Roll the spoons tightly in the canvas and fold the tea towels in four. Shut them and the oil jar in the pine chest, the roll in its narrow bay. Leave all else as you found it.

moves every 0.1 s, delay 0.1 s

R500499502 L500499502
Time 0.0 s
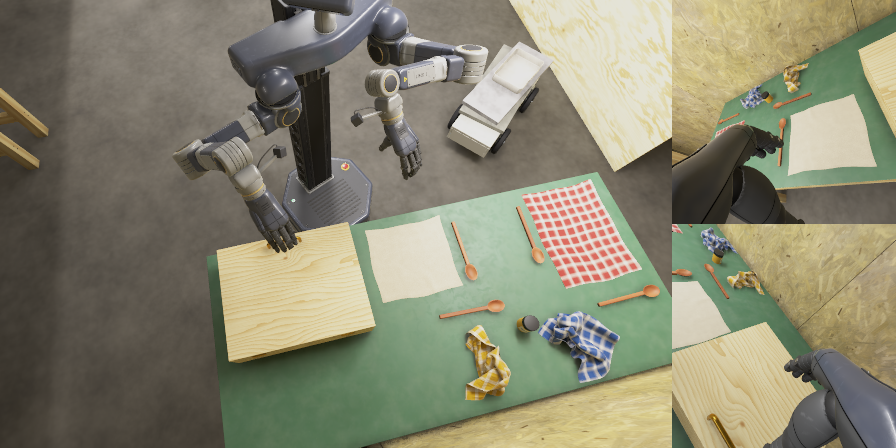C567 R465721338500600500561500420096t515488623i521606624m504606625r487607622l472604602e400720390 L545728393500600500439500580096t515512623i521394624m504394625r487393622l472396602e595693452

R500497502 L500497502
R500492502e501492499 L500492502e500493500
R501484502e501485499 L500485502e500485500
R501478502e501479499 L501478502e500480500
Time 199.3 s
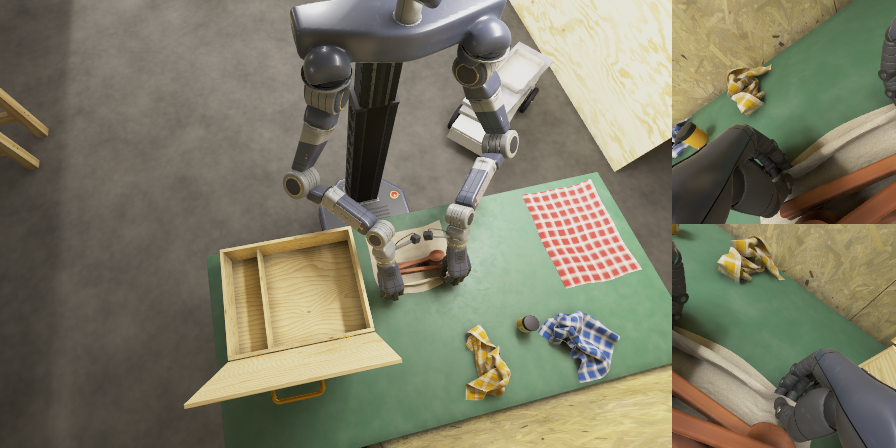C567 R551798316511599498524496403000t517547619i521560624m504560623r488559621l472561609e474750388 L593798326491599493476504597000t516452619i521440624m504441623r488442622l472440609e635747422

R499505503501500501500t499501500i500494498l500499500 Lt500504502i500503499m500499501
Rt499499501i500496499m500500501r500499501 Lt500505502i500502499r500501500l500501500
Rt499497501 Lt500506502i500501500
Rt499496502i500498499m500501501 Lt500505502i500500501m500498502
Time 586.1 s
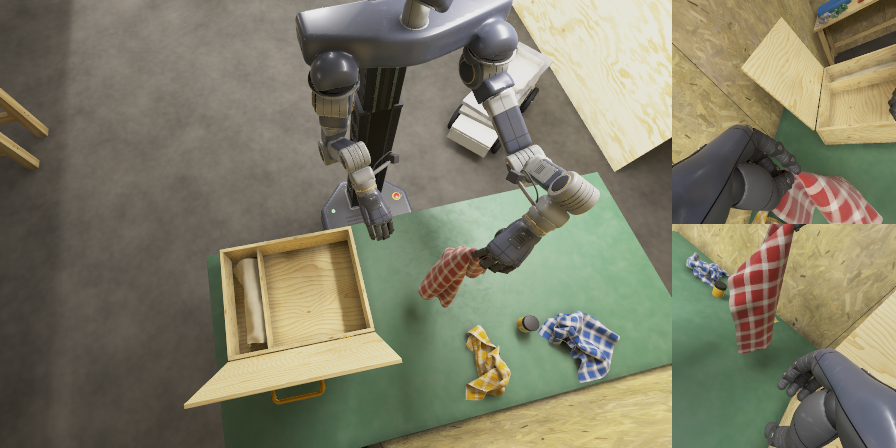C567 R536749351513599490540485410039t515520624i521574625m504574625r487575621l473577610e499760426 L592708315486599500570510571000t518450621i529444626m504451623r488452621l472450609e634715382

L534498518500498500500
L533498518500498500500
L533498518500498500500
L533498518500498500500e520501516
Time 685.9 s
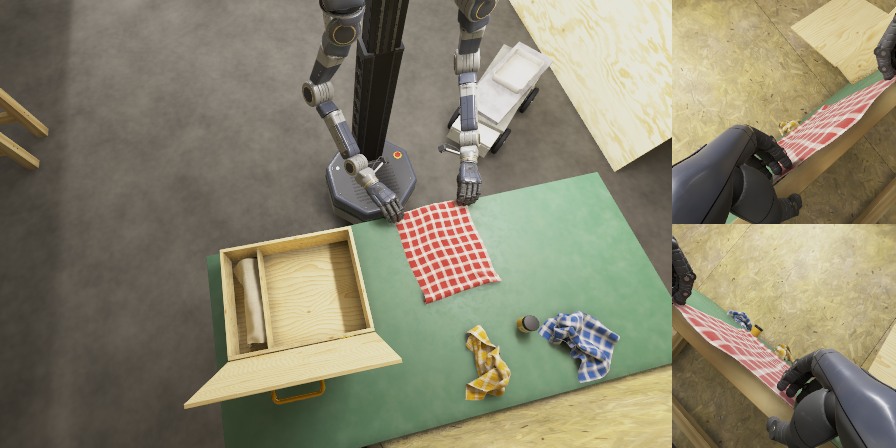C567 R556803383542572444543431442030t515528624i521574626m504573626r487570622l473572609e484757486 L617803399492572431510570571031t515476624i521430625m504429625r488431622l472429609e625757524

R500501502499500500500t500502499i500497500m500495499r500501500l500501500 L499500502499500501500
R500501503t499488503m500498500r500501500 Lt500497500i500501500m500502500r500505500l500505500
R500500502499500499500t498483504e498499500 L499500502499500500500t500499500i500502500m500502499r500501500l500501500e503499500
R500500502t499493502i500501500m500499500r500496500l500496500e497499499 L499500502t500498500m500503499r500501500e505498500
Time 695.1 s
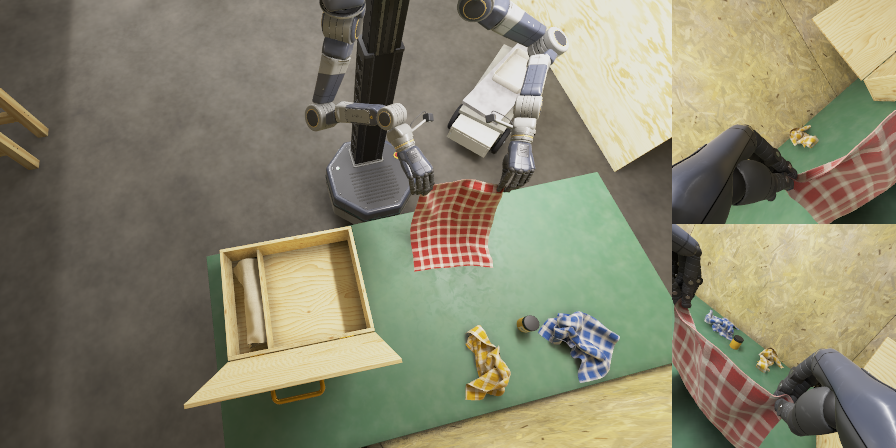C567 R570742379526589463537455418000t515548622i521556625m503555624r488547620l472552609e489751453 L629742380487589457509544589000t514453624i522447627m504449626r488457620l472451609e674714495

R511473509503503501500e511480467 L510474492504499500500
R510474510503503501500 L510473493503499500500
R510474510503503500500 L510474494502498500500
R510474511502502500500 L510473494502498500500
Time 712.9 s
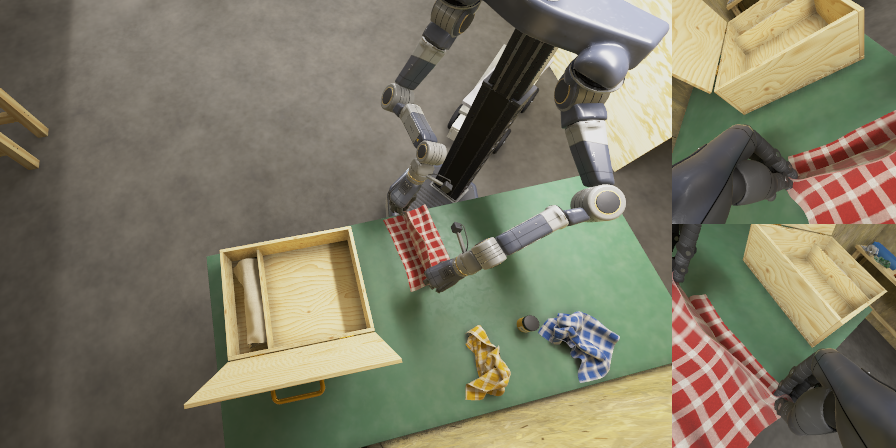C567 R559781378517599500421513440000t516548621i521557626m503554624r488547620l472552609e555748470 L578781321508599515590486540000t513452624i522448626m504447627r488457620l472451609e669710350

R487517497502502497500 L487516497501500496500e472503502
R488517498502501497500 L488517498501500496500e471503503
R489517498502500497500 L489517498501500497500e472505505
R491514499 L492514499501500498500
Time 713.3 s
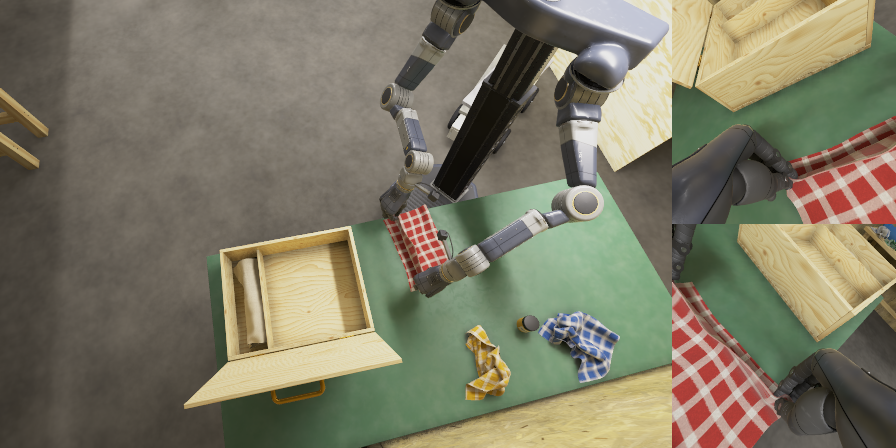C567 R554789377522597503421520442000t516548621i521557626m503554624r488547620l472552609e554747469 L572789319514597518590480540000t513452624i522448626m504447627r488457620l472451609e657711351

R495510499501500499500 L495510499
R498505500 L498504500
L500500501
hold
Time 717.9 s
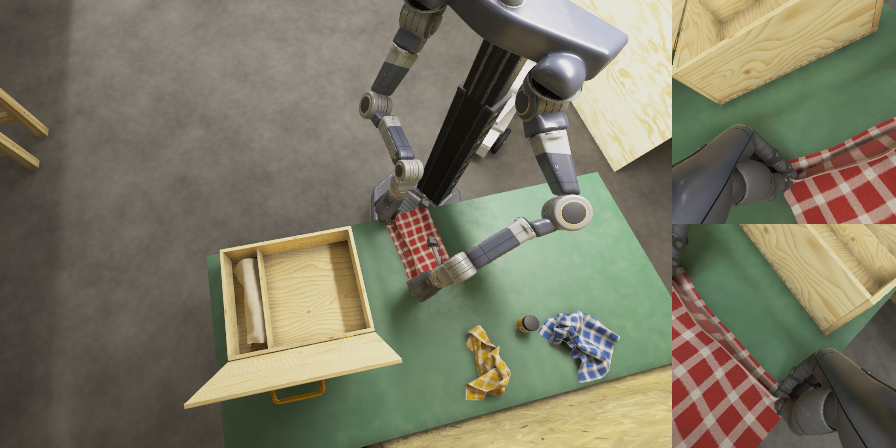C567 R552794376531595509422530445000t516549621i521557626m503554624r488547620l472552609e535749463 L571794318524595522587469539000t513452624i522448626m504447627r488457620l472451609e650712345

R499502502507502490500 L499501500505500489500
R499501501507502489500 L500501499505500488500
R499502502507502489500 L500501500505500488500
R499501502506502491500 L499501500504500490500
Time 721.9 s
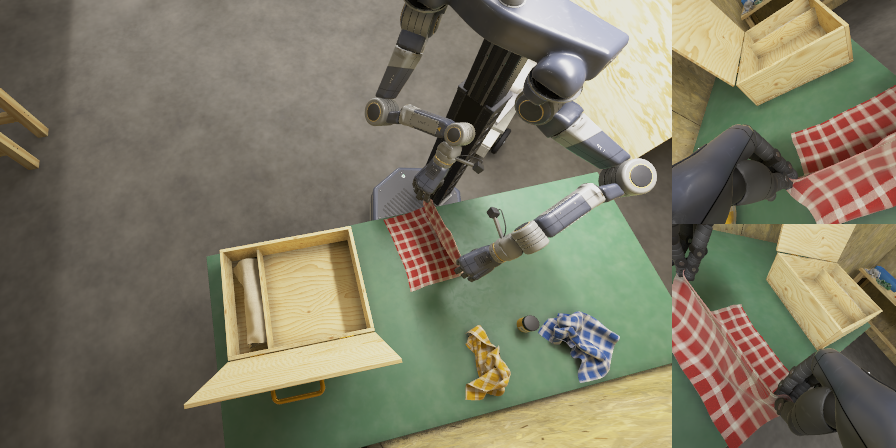C567 R578769385513599498427508432000t516549621i521557626m503554624r488547620l472552609e540747455 L598770326502599513590492543000t513452624i522448626m504447627r488457620l472451609e690705367

R480513495505503494500 L483511496503501494500
R480513495505504494500e493499504 L483511496503500493500
R481514495505504494500e493499503 L483511495503500493500
R481514495505503494500e494499503 L483513495502501493500
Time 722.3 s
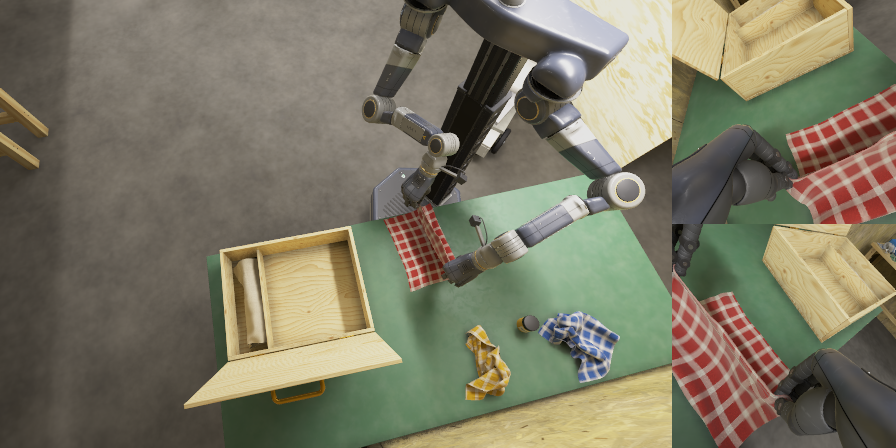C567 R569776382523597505425521438000t516549621i521557626m503554624r488547620l472552609e537747458 L590776324514597519589479541000t513452624i522448626m504447627r488457620l472451609e676704354

R482515496505503493500 L483514495502501493500
R482516496505504493500 L484514496503500492500
R482517496506504492500 L484515496504500491500e464499483
R483517496506504492500 L485516496504500491500e463500485
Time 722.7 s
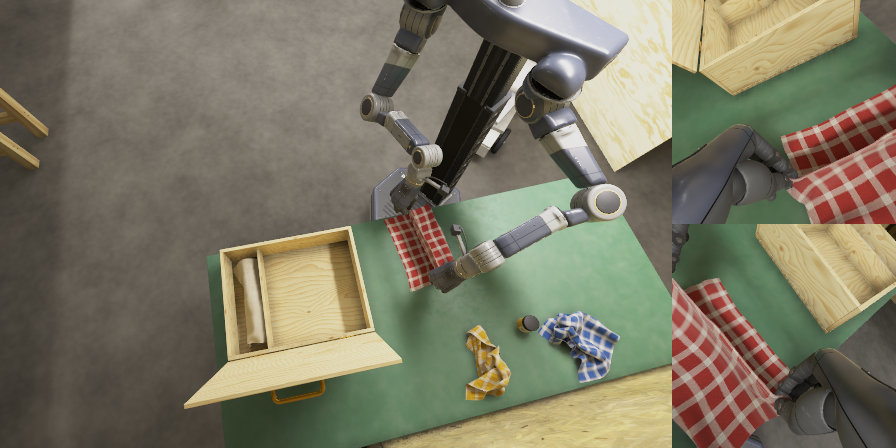C567 R563782380531594511425532443000t516549621i521557626m503554624r488547620l472552609e536747459 L584781322524594523586469539000t513451624i522448626m504447627r488457620l472451609e667705348

R483518496506504492500 L485516496503500491500e463504489
R484518497506504491500 L485517496503500491500e461505491
R485518497506503490500 L486517496504500490500
R485518497506503490500 L487517496504500490500
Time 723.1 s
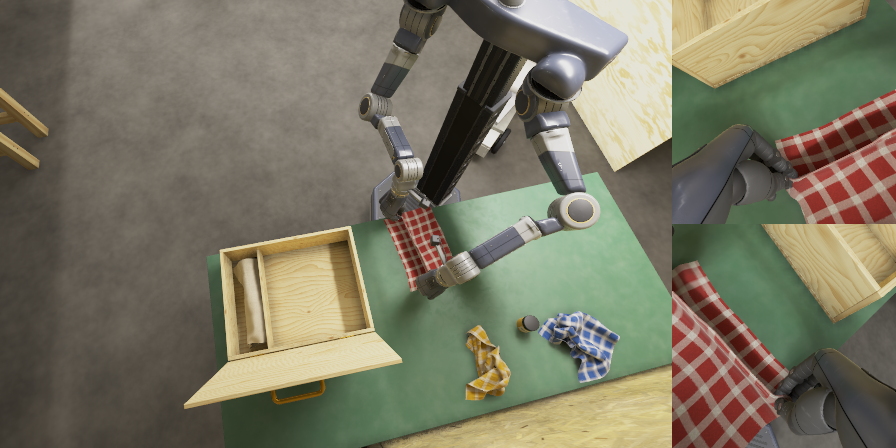C567 R557789378544588518427546450000t516549621i521557626m503554624r488547620l472552609e535747458 L578789320537588529581454537000t513451624i522448626m504447627r488457620l472451609e650706343

R488515498505503492500 L489514497503500492500
R491511499504502494500 L493510499502500494500
R495506500 L497504500501500497500
hold
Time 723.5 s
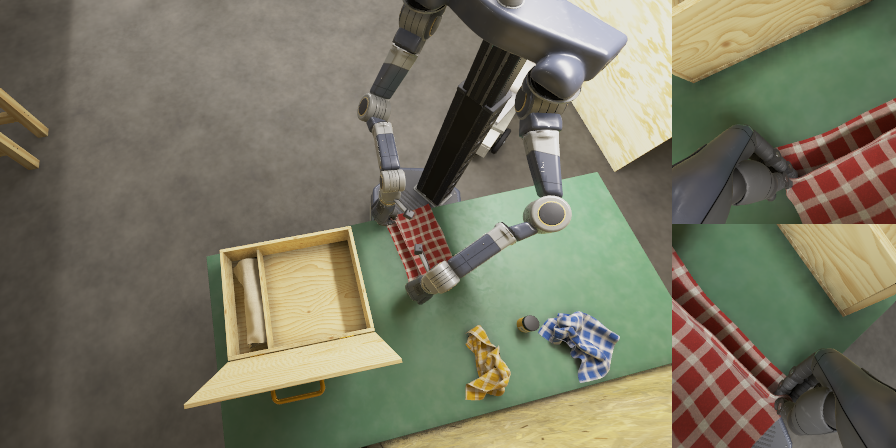C567 R553795377554582522431557456000t516549621i521557626m503554624r488547620l472552609e534745456 L574795318547582533575443534000t513451624i522448626m504447627r488457620l472451609e634709342

R500500502
hold
hold
Rt503523487i499480492 Lt506468483i496523489
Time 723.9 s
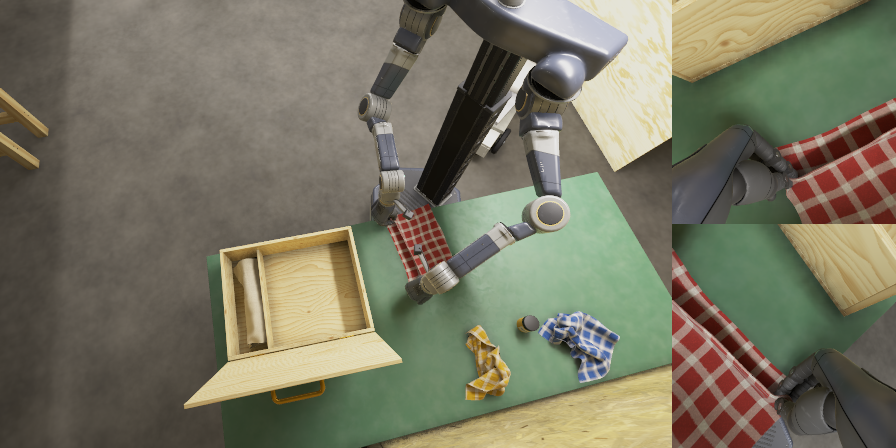C567 R553795377553582522431557456000t516549621i521557626m503554624r488547620l472552609e534745456 L574795318547582533575444534000t513451624i522448626m504447627r488457620l472451609e634709342

Rt502513493i499486494m501496498r500503501l500502500 Lt505480490i497515493m500508495r500496501l500497500
Rt499497500i499495498m501501500r499508501l500506500 Lt503500498i499503497m500500497r499491501l500493500
Rt498488503i498500499m501504501r499510501 L501498501t502512500i500496499m500496498r500490501l500492500
Rt498486504m500505502r499508501l500506500 Lt503514501i500495499r500490501l500494500
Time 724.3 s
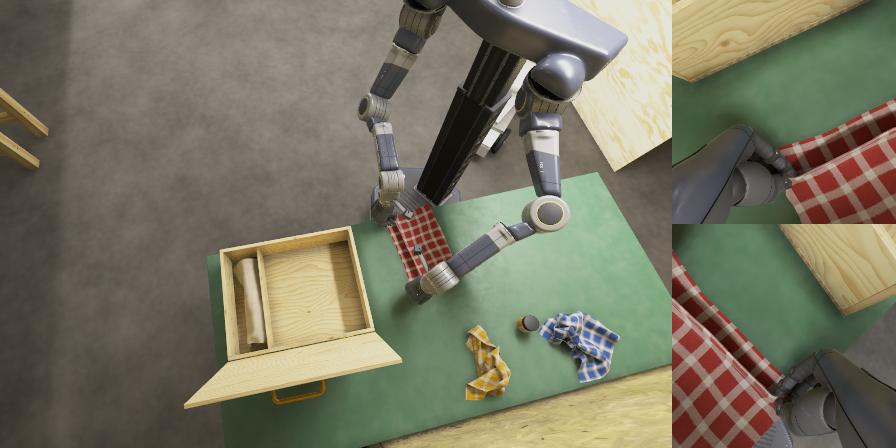C567 R553795377554582522431557456000t516547621i522558626m504554624r488552621l472556609e534745456 L574795318547582533575444534000t512452623i522447626m504445626r488451621l472447609e634709342

Rt498488503m500504501 Lt504515502i498495500m501497500r500493501l500495500
R500499501t499495501m500501500 Lt503510501
Rt500499500 Lt500501500i499499500m500499500
Rt501499499i500503500m500502500r500503500l500503500 Lt499501500i500497500m500497500r500496500l500496500
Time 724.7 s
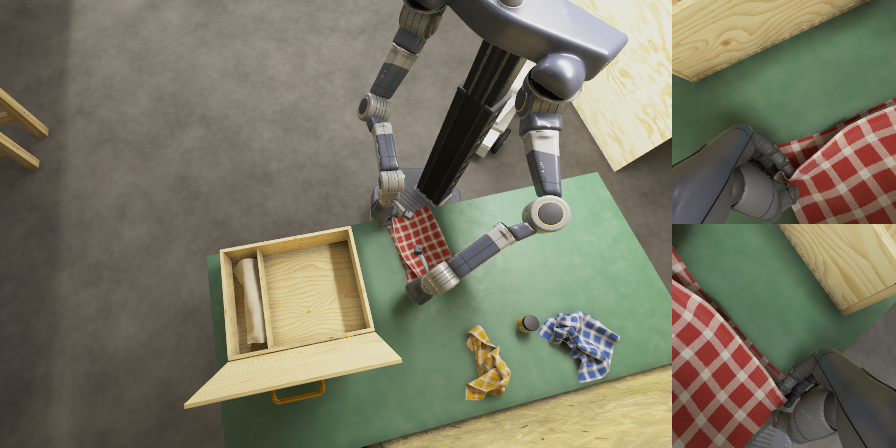C567 R553795377554581522431557456008t514534625i521557625m504558625r487558622l472560609e534745456 L574794318547582533575444534011t516467624i520441625m505442625r488443622l472441609e635709342

Lm499497500r500497500l500497500
R500498501t500499500l500502500 L500498502
Lm499500500
Rt500498500i500502500m500502500r500502500l500501500 L499498501t500501500i500499500m500499500r500498500l500498500
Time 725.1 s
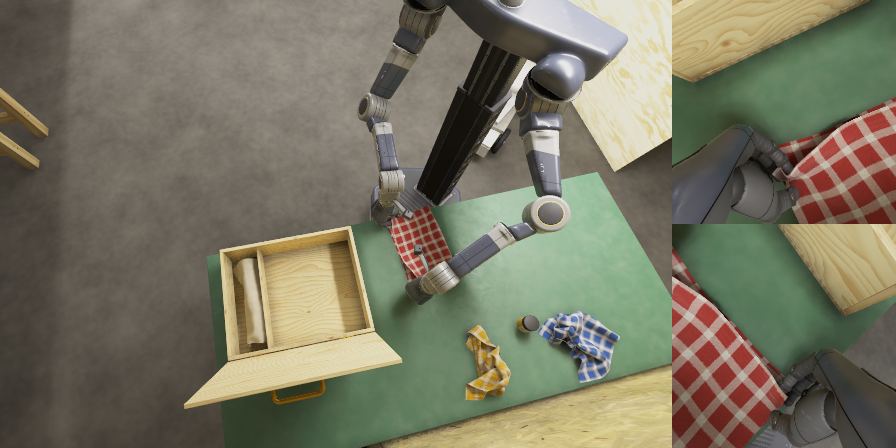C567 R553795377554581522431557456011t515533624i521560625m504560625r487560622l472563609e534745456 L574794318547582533575444534013t515467624i521439625m504439625r488440622l472438609e635709342

R498498501 L498497500
R496496500t500498500i500502500m500502500r500503500l500502500 L497495500t500502500m501498500r500498500l500498500
R494494500 L495494499
R494493499t500498500i500502500m500502500l500502500 L494493499t500502500i500499500m500498500r500498500l500498500
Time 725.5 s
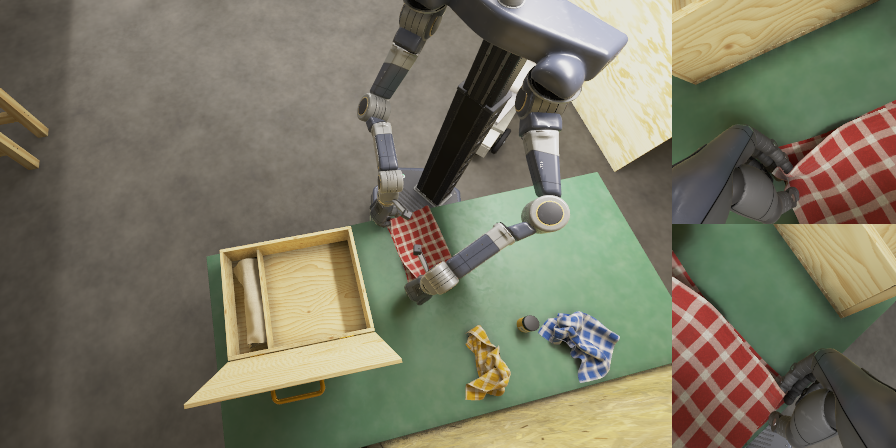C567 R552794376554581522431557456015t515531624i521562625m504562625r487563622l472564609e533745456 L573793318547582533575444534016t515468624i521438625m504438625r488438622l472435609e634708342

R494493499t500499500m500501500 L494493499
R493493499t500498500i500502500m500502500r501501500l500502500 L494493498t500502500i500498500m500498500r500498500
R493492499t500499500 L493492498m500499500
R492491499t500498500i500502500m500502500r500502500l500502500 L493491498t500502500i500498500m500498500r500498500l500498500
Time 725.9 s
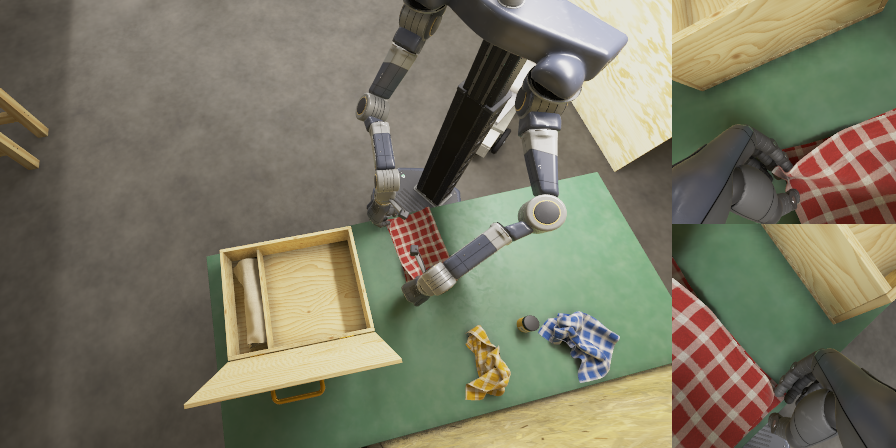C567 R549791375554581522431557456019t515530624i521564625m504564625r488564622l472566609e532743455 L570790316547582533575444534019t515470624i521436625m504436625r488436622l472434609e631707342

R492491499l500501500 L493490498m500499500r500499500
R493490499t500498500i500502500m500502500r500502500l500502500 L494489498t500502500i500498500m500498500r500498500l500498500
R496485500498500503500 L497485500498500503500e504490497
R499480501496500506500t500498500i500502500m500502500r500502500l500502500 L499480501497500506500t500502500i500498500m500498500r500498500l500498500
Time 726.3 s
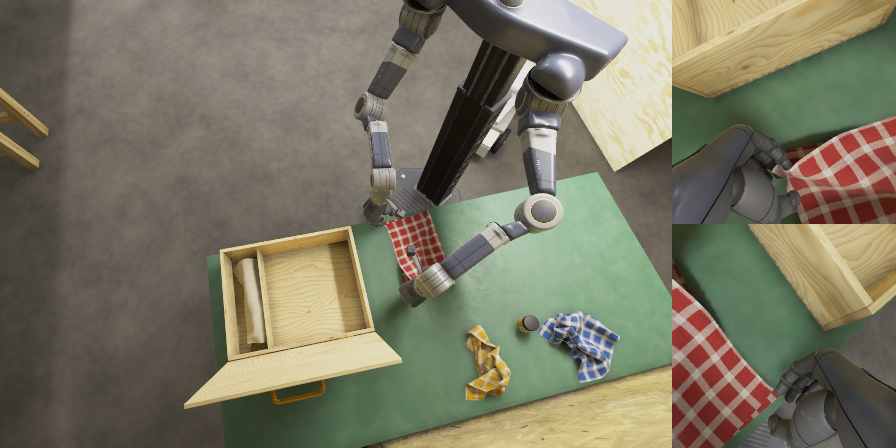C567 R545787374553582522431557456023t515528624i521566625m504566625r488566622l473568609e531742453 L567786315546582533575444534023t515472624i521434625m504434625r488434622l472432609e628706342

R501478502495500507500 L502477502496500507500
R502477503495500508500t500497500i500502500m500502500r500503500l500502500 L502476502496500508500t500502500i500498500m500498500r500498500l501497500
R503476503494499509500r500502500l500502500 L503476503495499510500m500498500
R505476504493498510500t501497500i500503500m500502500r500503500l500503500e495498502 L504475504494498511500t500503500i500498500m500497500r500497500l500497500
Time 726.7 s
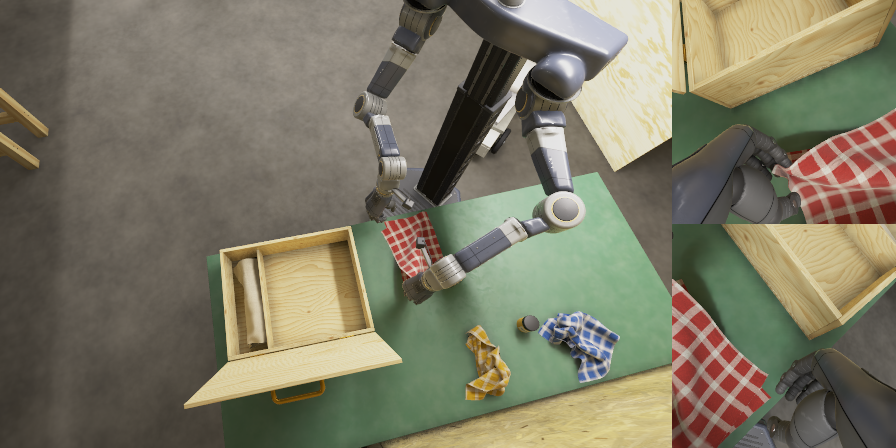C567 R545778374543589515425545452027t514526624i521568625m504568625r488569622l473570609e530742454 L567777315536589527581455537027t515474624i521432625m504432625r488432622l472429609e638701340

R507475505492497511500m500502500 L506475506494497512500i500498500r500498500
R509474506491496513500t500498500i500503500m500503500r500502500l500502500 L508474507494496514500t501503500i500497500m500498500r500497500l500498500e539494507
R510474506491495513500 L509474508493496515500i500498500e540496510
R509478505492496512500t500499500l500501500 L509477508494496513500m500499500r500499500e534499511
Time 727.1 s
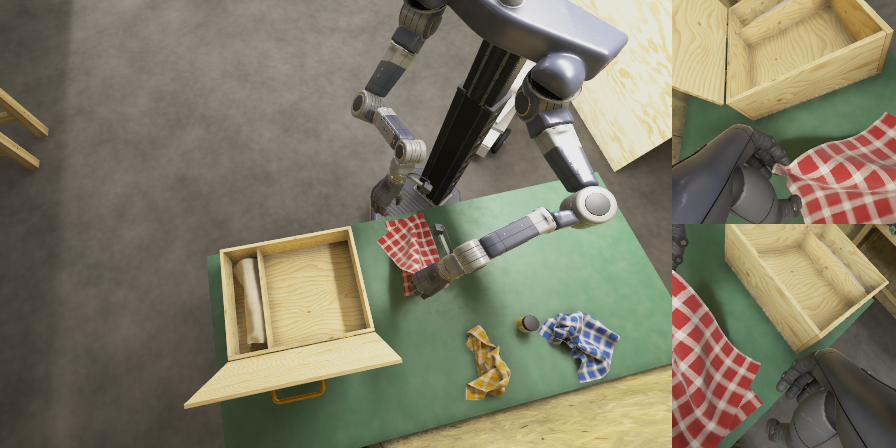C567 R548767375526596505421524444032t515523624i521571625m504571625r487571622l473573609e529742456 L569766316517597519586476545033t515477624i521429625m504429625r488429622l472427609e654698342

R505488503 L504487505497497507500e517499506
R501497502499499502500 L500496502499499502500e503499501
Le497501499
R499500501
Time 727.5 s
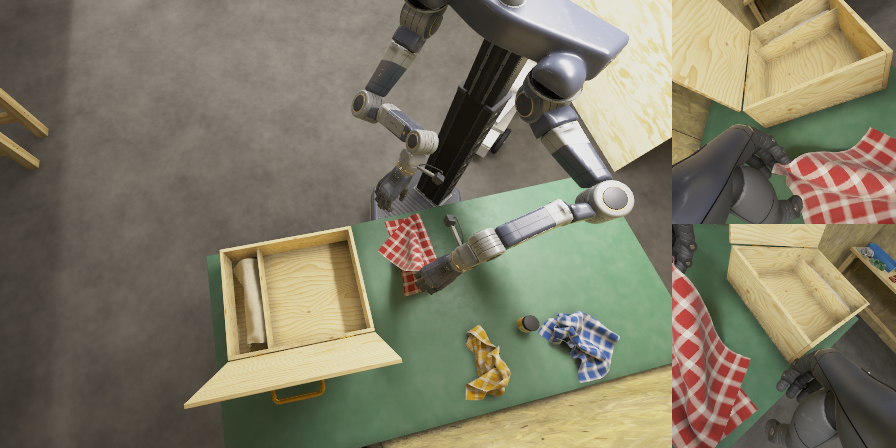C567 R549763376517599500421514440034t515523624i521572625m504572625r487572622l473574609e528741456 L570762318507599515586486548034t515478624i521429625m504429625r488428622l473427609e664697345

hold
L502499502
hold
hold
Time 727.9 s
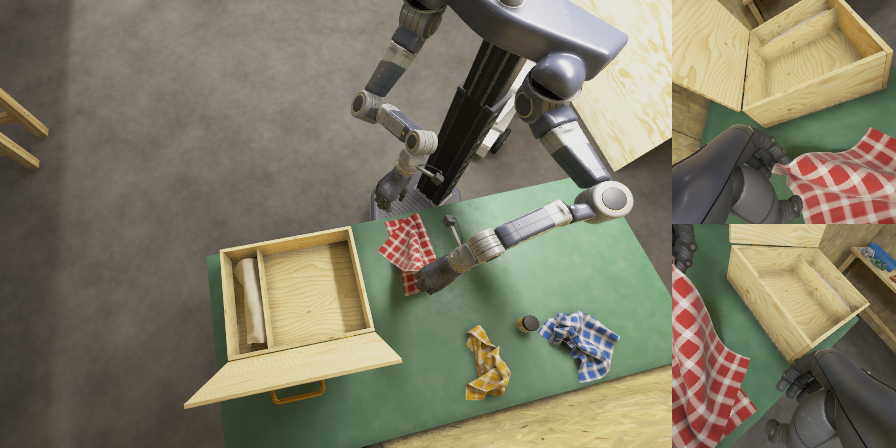C567 R549763376517598500421514440034t515523624i521572625m504572625r487572622l473574609e528741456 L571762318507599515586486548034t515478624i521429625m504429625r488428622l473427609e664697345

hold
Lt500499500i500502500m500502500r500502500l500501500
R500499502 Lt500495500i500505500m500505500r500505500l500504500
Li500505500m500505500r500505500
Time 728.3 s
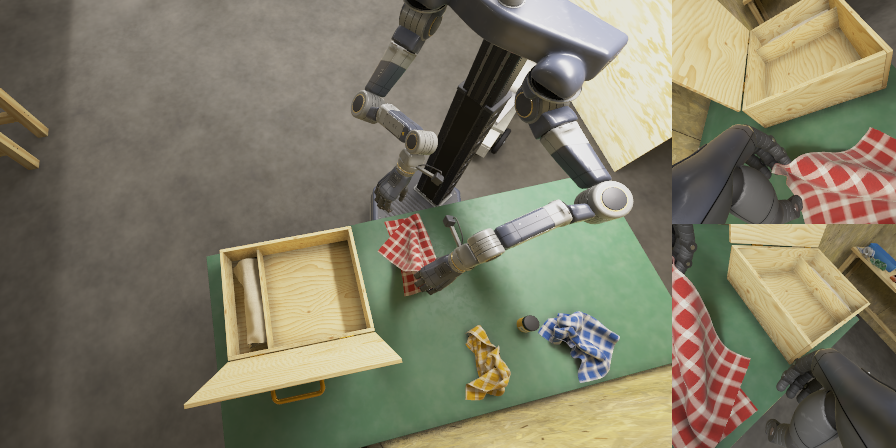C567 R549763376518598500421514440034t515523624i521572625m504572625r487572622l473574609e528741456 L570762318507599515586486548031t515476624i521430626m504431625r488430622l473428609e664697345

Li500506500m500505500r500505500l500505500
Lt500497500i500506500m500505500r500506500l500505500
Lt500497500i500506500m500505500r500505500l500505500
Lt500496500i500506500m500505500r500506500l500505500
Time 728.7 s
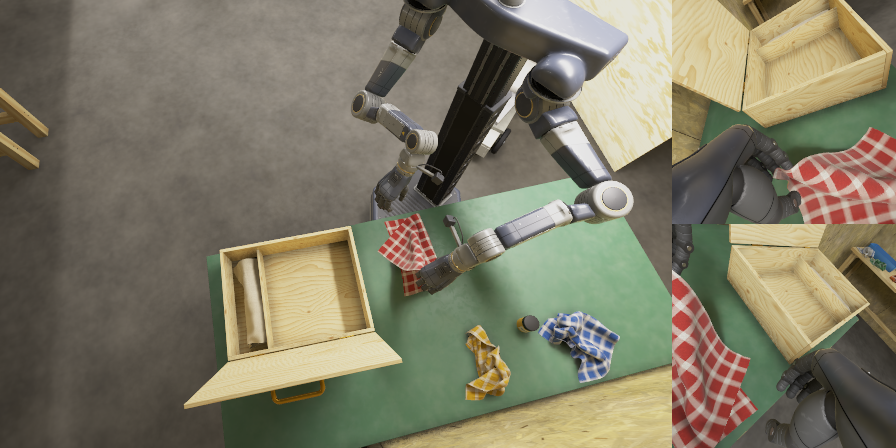C567 R549763376517598500421514440034t515523624i521572625m504572625r487572622l473574609e528741456 L571762318507599515586486548021t516472624i521437626m504437625r488436622l472433609e664697345

Lt499496500i500506500m500505500r500506500l500506500
Lt499496500i500506500m500505500r500506500l500506500
Lt500496500i500506500m500505500r500506500l500506500
Lt500496500i500507500m500506500r500506500l500506500
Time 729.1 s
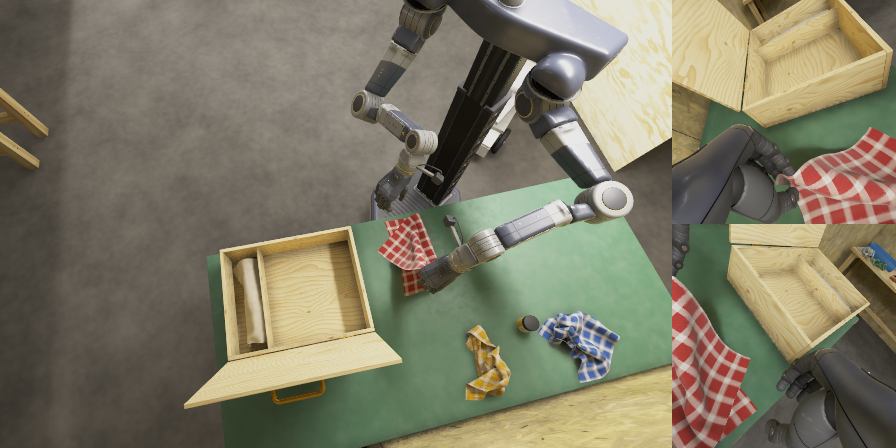C567 R549763376518598500421514440034t515523624i521572625m504572625r487572622l473574609e528741456 L571762318507599515586486548008t515467624i521445626m504443626r488444622l472441610e664697345

Lt500496500i500507499m500506500r500506500l500506500
Lt500496500i500507498m500506499r500506500l500506500
Lt500495500m500506499r500505499l500506500
Lt500494500
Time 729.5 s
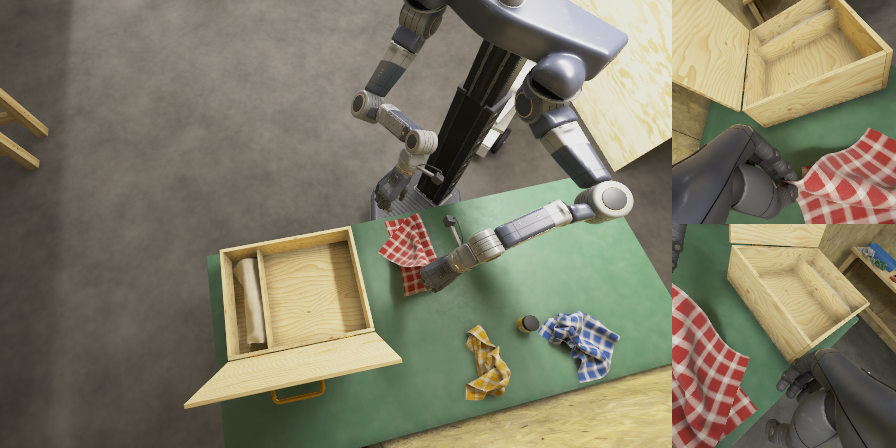C567 R549763376518598500421514440034t515523624i521572625m504572625r487572622l473574609e528741456 L571762318507599515586486548000t515464625i521450625m504451625r488451622l472449610e664697345

Lt500493499m500503500
Lt500493499r500501500
Lt501490497i499505499m501502499
Lt502482494i499509497m501505498
Lt503474489i498514494m501507496
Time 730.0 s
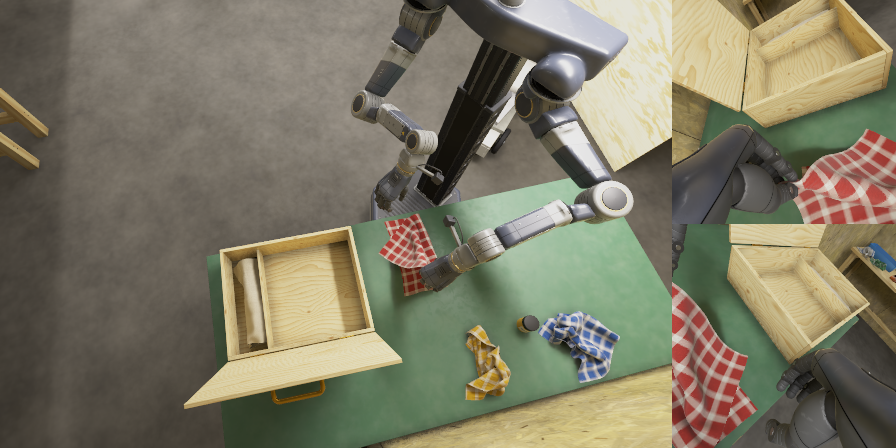C567 R549763376517598500421514440034t515523624i521572625m504572625r487572622l473574609e528741456 L571762318507599515586486548000t515462625i521449626m504452626r488453621l472451610e664697345

hold
hold
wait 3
L499499502
hold
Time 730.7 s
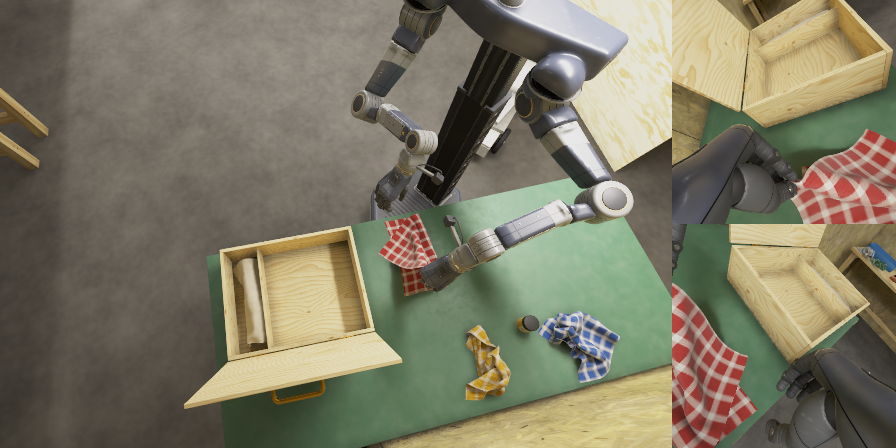C567 R549763376517598500421514440034t515523624i521572625m504572625r487572622l473574609e528741456 L570762318507599515586486548000t515461625i521449626m504453625r488453621l472451610e664697345

hold
hold
R499498503497499498500 L500493503499500501500
R497497504493498497500 L500486506498499503500
R494495506490498495500 L500478509497499505500
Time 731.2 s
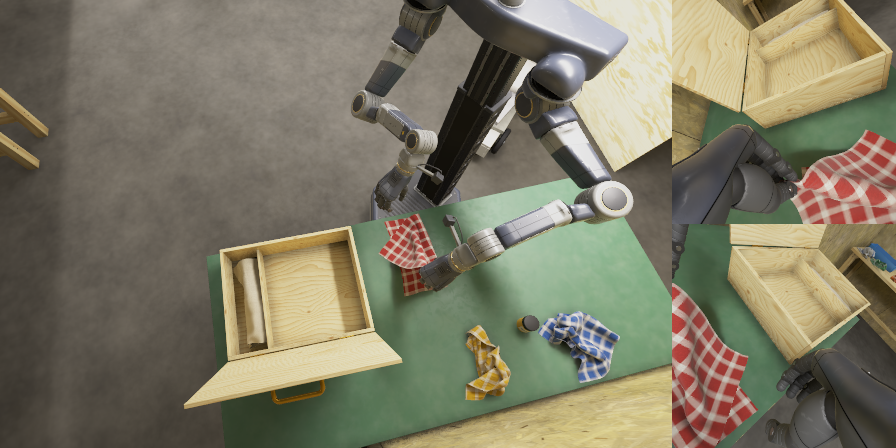C567 R549762376519598499422514439034t515523624i521572625m504572625r487572622l473574609e528742457 L570761318507599515587487548000t515461625i521449626m504453625r488453621l472451610e664697345

R493494507488497494500 L500472510496499507500
R492494507486497493500 L501470511496499507500e515491506
R493494506486497493500 L501470511496498507500e514490506
R493494506486496493500 L500470511496498507500e512493506
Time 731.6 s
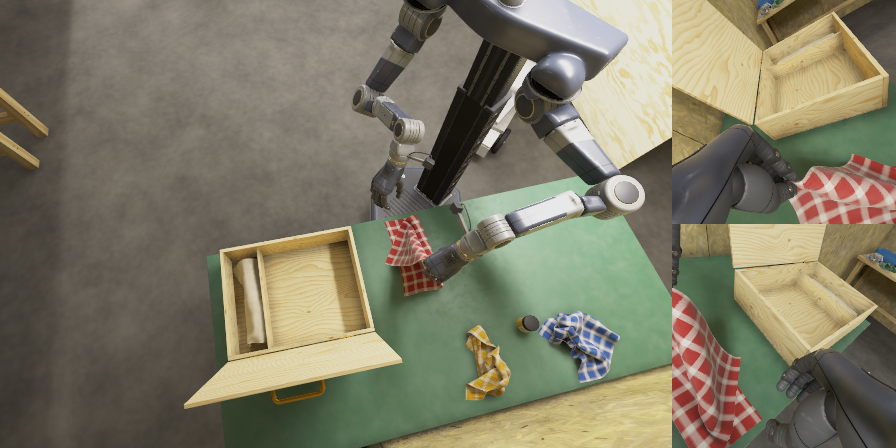C567 R546760378529594481426509434034t515523624i521572625m504572625r487572622l473574609e531750472 L570749322496600509586499551000t515461625i521449626m504453625r488453621l472451610e672693349

R493494505486496494500 L500471510497499507500e511494506
R493495505486497494500 L500470511497499507500
R493495504486497493500 L500470512496498507500
R494496503487497492500 L499470513496499507500
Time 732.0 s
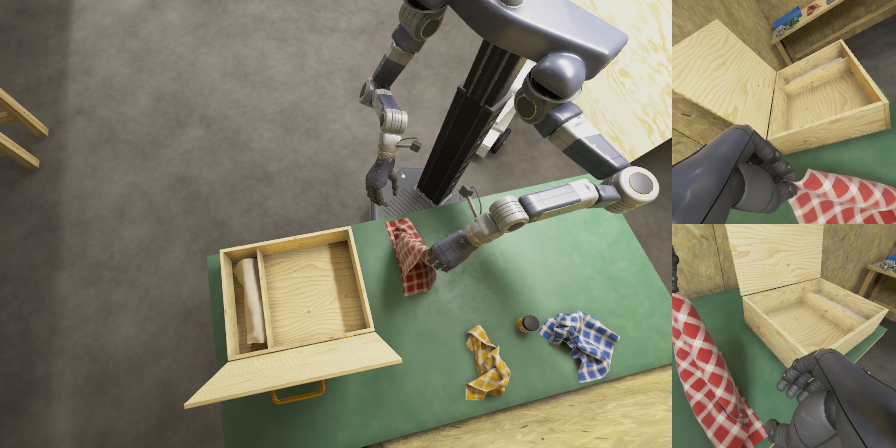C567 R544757379539585464430502428034t515523624i521572625m504572625r487572622l473574609e540756485 L569736326485599503584511552000t515461625i521449626m504453625r488453621l472451610e677691352

R494498502489497491500 L499469513496499506500e509493505
R494499501490497491500 L498469513496499506500e507491504
R494499500489497491500 L498469513496499506500e506491504
R495499499489497491500e509501505 L497469514496500506500e505491503
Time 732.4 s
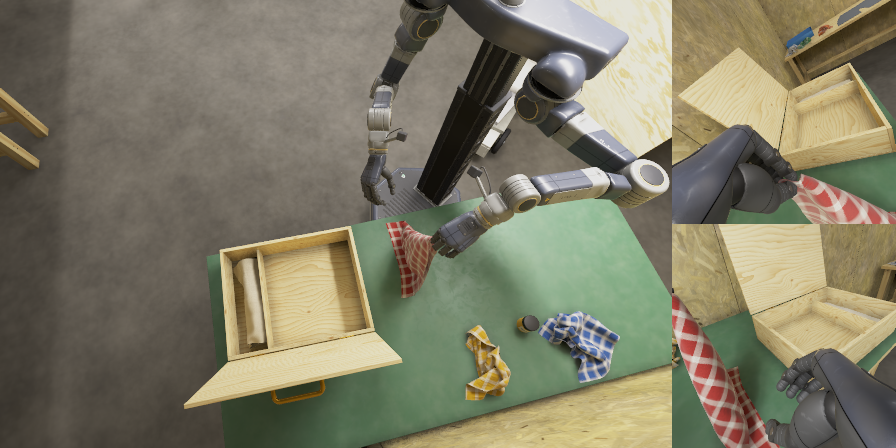C567 R542756378552572453434498425034t515523624i521572625m504572625r487572622l473574609e548758491 L569723330476597497582522553000t515461625i521449626m504453625r488453621l472451610e681687354

R496499499489497491500 L498469514496500506500
R496499500489497491500 L498469514497499506500
R496499500490497490500 L498469515497499506500
R496500499490497491500 L498469515496499506500e502489502
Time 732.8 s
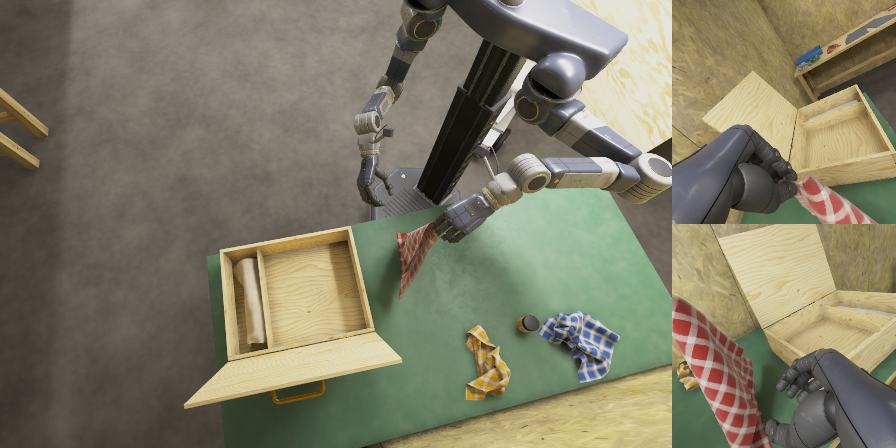C567 R540755377561557446437495423034t515523624i521572625m504572625r487572622l473574609e551759493 L567711335468595492579531552000t515461625i521449626m504453625r488453621l472451610e682685355

R495500499489498491500 L498470514496499506500
R496499500491498492500 L498475511497500505500
R498499500494498495500 L499482509498500503500
R499499500497499498500 L499490505
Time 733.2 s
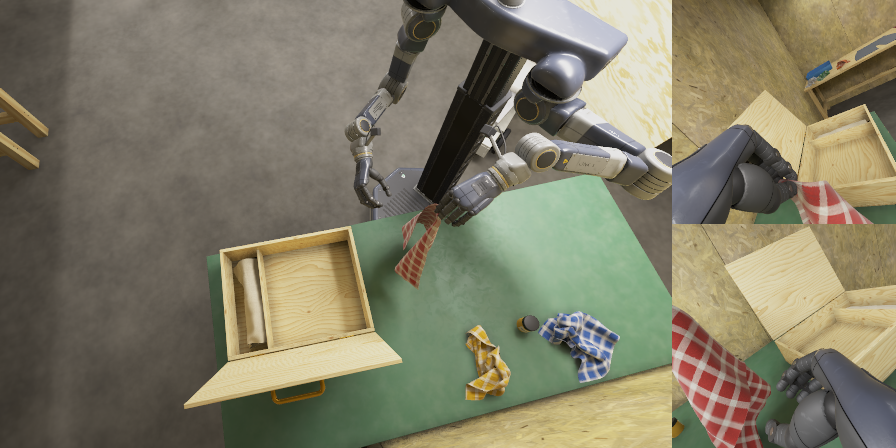C567 R539754376571539441439492421034t515523624i521572625m504572625r487572622l473574609e553760493 L566698340460591486576541551000t515461625i521449626m504453625r488453621l472451610e683680356

R500499501499500499500
L500499501500500501500
hold
hold
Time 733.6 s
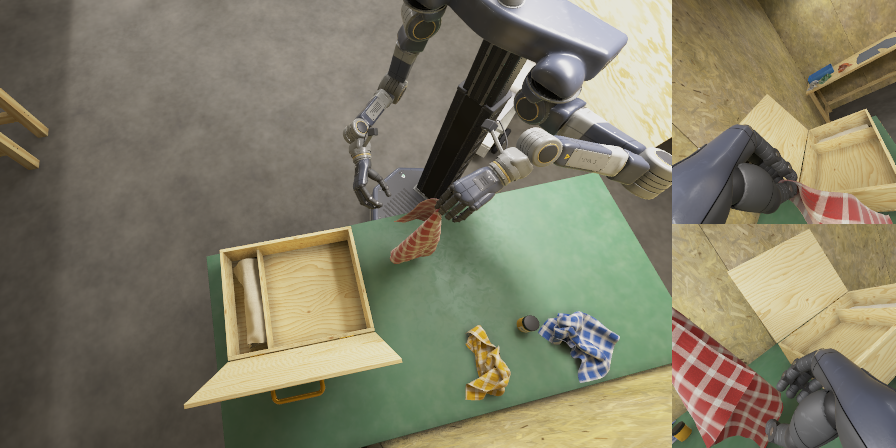C567 R538754376572537441439491421034t515523624i521572625m504572625r487572622l473574609e553760493 L566696341459590485575542551000t515461625i521449626m504453625r488453621l472451610e683681356

hold
hold
hold
hold
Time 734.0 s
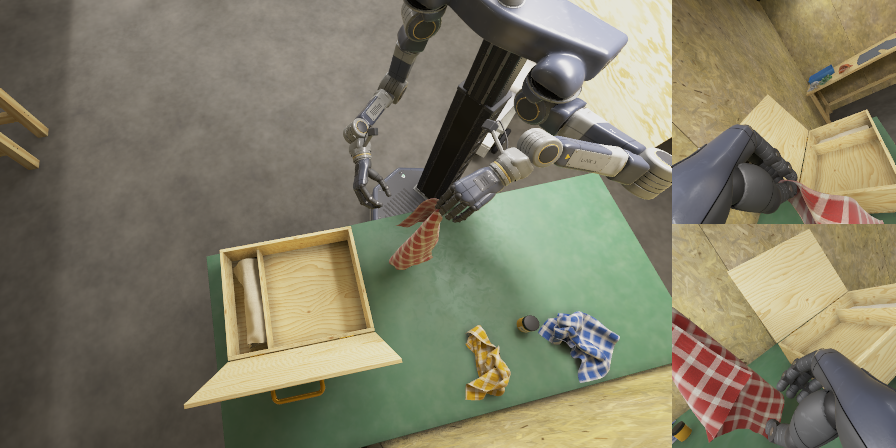C567 R539754376571537441439491421034t515523624i521572625m504572625r487572622l473574609e553760493 L566696341459590485575542551000t515461625i521449626m504453625r488453621l472451610e683681356

hold
hold
hold
hold
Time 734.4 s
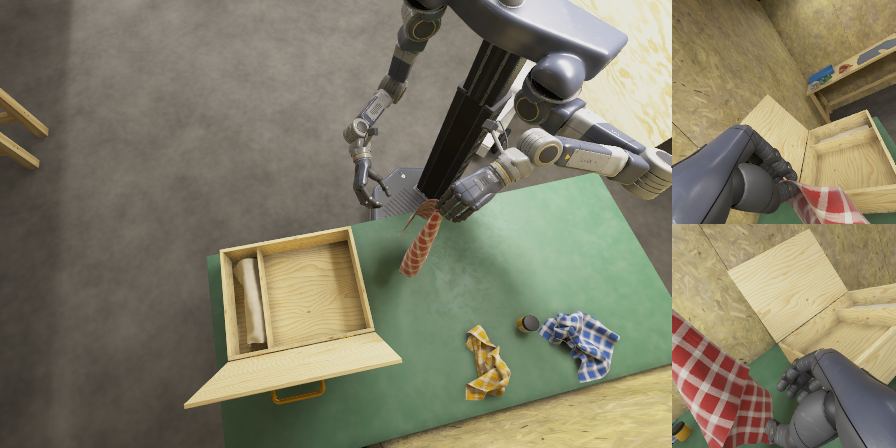C567 R539754376571537441439491421034t515523624i521572625m504572625r487572622l473574609e553760493 L566696341459590485575542551000t515461625i521449626m504453625r488453621l472451610e683681356

hold
hold
hold
hold
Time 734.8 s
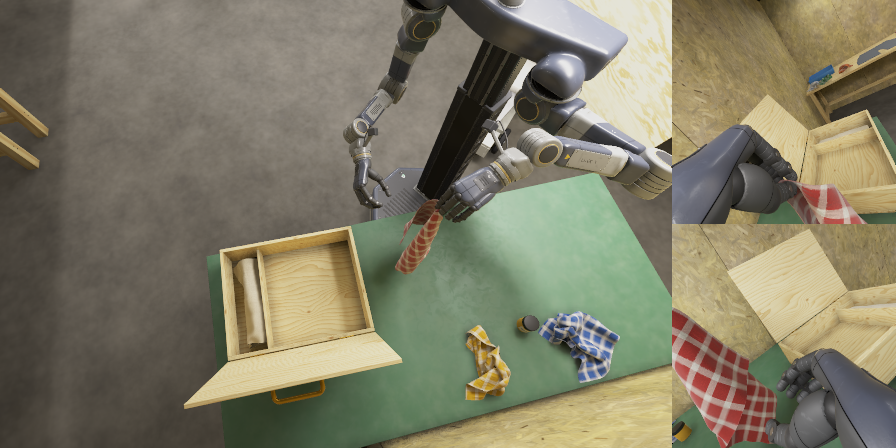C567 R538754376571537441439491421034t515523624i521572625m504572625r487572622l473574609e553760493 L566696341459590485575542551000t515461625i521449626m504453625r488453621l472451610e683681356

hold
hold
hold
hold
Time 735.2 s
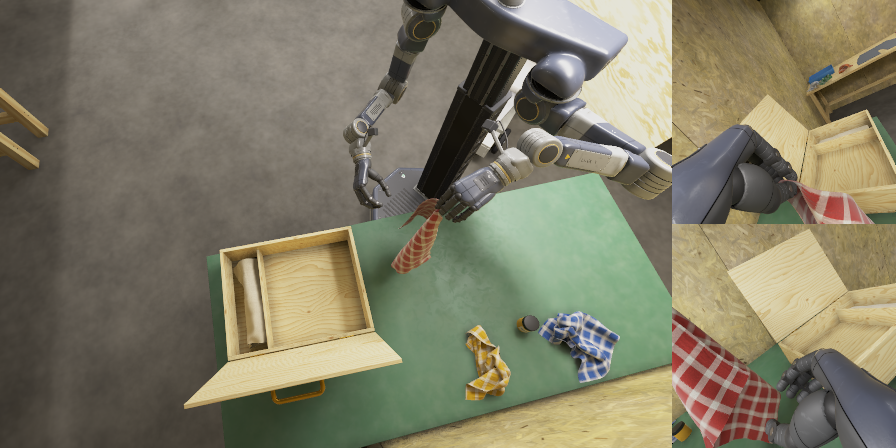C567 R538754376571537441439491421034t515523624i521572625m504572625r487572622l473574609e553760493 L566696341459590485575542551000t515461625i521449626m504453625r488453621l472451610e683681356

hold
hold
hold
hold
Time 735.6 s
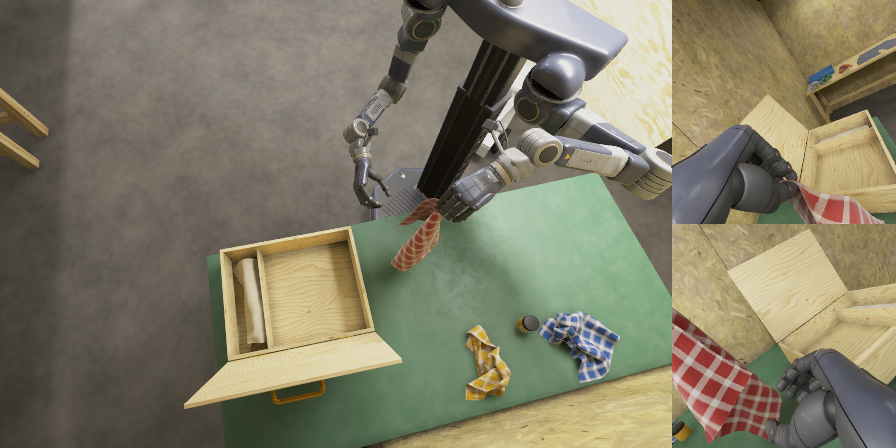C567 R538754376571537441439491421034t515523624i521572625m504572625r487572622l473574609e553760493 L566696341459590485575542551000t515461625i521449626m504453625r488453621l472451610e683681356

hold
hold
hold
hold
